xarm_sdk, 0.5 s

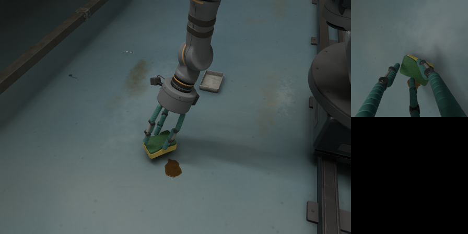R 619 266 73, 30 32 -90, 33 -92 -22, 58. Camera 371 770 756, 24 -65 -72, -95 -32 -2
arm.set_servo_cartesian([619.4, 265.6, 73.0, -166.2, -22.6, 14.3])
arm.set_gripper_position(384)

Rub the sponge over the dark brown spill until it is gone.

arm.set_servo_cartesian([611.9, 271.2, 58.2, -166.1, -22.7, 14.3])
arm.set_gripper_position(382)
